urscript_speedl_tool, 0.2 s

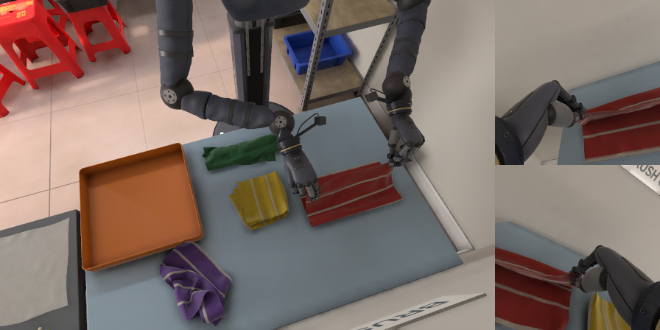R 163 772 294, 31 87 -39, 16 -45 -88, 0, tips 15 38 126, 25 50 126, 6 52 127, -10 43 56, -22 42 51. L 402 758 384, -17 84 -52, -40 43 81, 0, tips 15 -40 125, 23 -48 125, 5 -47 126, -10 -43 56, -22 -42 50. Base. Camera 847, -3 89 45, 100 3 0

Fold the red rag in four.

speedl(in_tool([-0.008, -0.072, 0.016, -0.03, 0.01, 0.00]), a=5) # right
rq_move(255) # right
set_thumb([0.000, 0.000, 0.000]) # right
set_index([0.000, 0.000, 0.000]) # right
set_middle([0.000, 0.000, 0.000]) # right
set_ring([0.000, 0.000, 0.000]) # right
set_little([0.000, 0.000, 0.000]) # right
speedl(in_tool([-0.022, 0.087, 0.024, 0.01, 0.00, -0.01]), a=5) # left
rq_move(255) # left
set_thumb([0.000, 0.000, 0.000]) # left
set_index([0.000, 0.000, 0.000]) # left
set_middle([0.000, 0.000, 0.000]) # left
set_ring([0.000, 0.000, 0.000]) # left
set_little([0.000, 0.000, 0.000]) # left
set_base([0.000, 0.000, 0.00])
